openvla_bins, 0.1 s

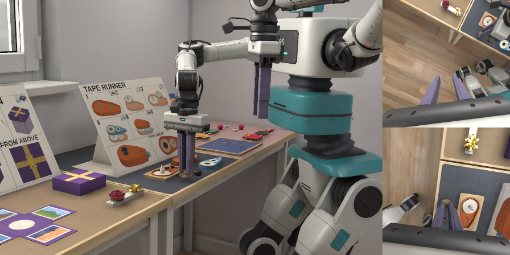R -16 122 1373, -2 98 19, -86 -11 49, 13. L 164 -37 1110, -2 98 19, -8 -20 98, 38. Base. Camera 423, 2 -98 -19

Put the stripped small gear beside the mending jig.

128 131 129 128 128 128 0 128 128 128 128 128 128 76 128 128 128
